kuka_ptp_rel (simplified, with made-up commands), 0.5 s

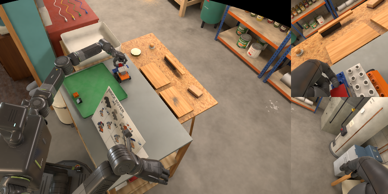R joints 129 21 -81 50 -97 94 -151, 604 -172 446, 0 0 -100, 100 0 0, 96, tips 15 -12 123, 21 106 124, 4 106 125, -13 107 122, -28 104 102. L joints 86 80 -76 46 98 -62 -6, 444 733 90, 0 -19 -98, -88 -47 9, 16, tips 16 -25 107, 18 -67 109, 7 -45 63, -10 -43 56, -22 -42 51. Torso joints 247. Base. Camera 531 -422 1298, 6 58 -81, 100 -3 6

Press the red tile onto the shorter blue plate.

R: PTP_REL {A1 -0.08, A2 0.02, A3 -0.02, A4 0.08, A5 -0.01, A6 -0.05, A7 0.05}
L: PTP_REL {A1 7.27, A2 0.02, A3 -5.67, A4 -0.16, A5 -0.36, A6 -1.92, A7 0.35}
L: GRIP(0.9)
